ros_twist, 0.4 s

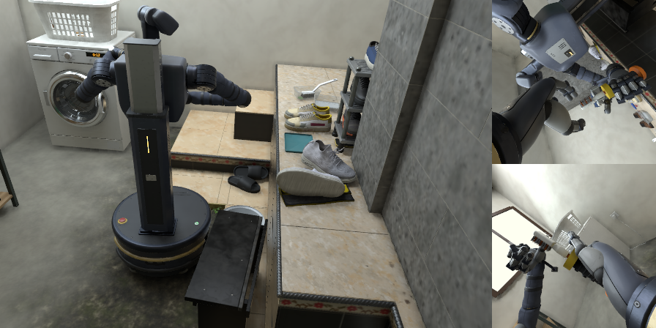R 429 83 855, 2 99 12, 99 -3 12, 0, tips 66 96 78, 21 47 90, 5 41 84, -11 40 80, -29 46 72. L 442 106 956, 16 -99 -2, 99 16 -2, 50, tips 15 -14 124, 23 -79 125, 6 -79 125, -10 -40 66, -22 -39 60. Base. Camera -1562 -357 1564, 85 -4 -53, -2 -100 6

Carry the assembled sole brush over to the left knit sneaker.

right_twist: {linear: {x: 0.000, y: 0.000, z: 0.000}, angular: {x: 0.00, y: 0.00, z: 0.00}}
right_gripper: {position: 0.000}
right_thumb: {thumb_x: 0.000, thumb_y: 0.000, thumb_z: 0.000}
right_index: {index_x: 0.000, index_y: 0.000, index_z: 0.000}
right_middle: {middle_x: 0.000, middle_y: 0.000, middle_z: 0.000}
right_ring: {ring_x: 0.000, ring_y: 0.000, ring_z: 0.000}
right_little: {little_x: 0.000, little_y: 0.000, little_z: 0.000}
left_twist: {linear: {x: 0.000, y: 0.000, z: 0.000}, angular: {x: 0.00, y: 0.00, z: 0.00}}
left_gripper: {position: 0.050}
left_thumb: {thumb_x: 0.000, thumb_y: 0.000, thumb_z: 0.000}
left_index: {index_x: 0.000, index_y: 0.000, index_z: 0.000}
left_middle: {middle_x: 0.000, middle_y: 0.000, middle_z: 0.000}
left_ring: {ring_x: 0.000, ring_y: 0.000, ring_z: 0.000}
left_little: {little_x: 0.000, little_y: 0.000, little_z: 0.000}
cmd_vel: {linear: {x: 0.034, y: 0.000}, angular: {z: 0.074}}
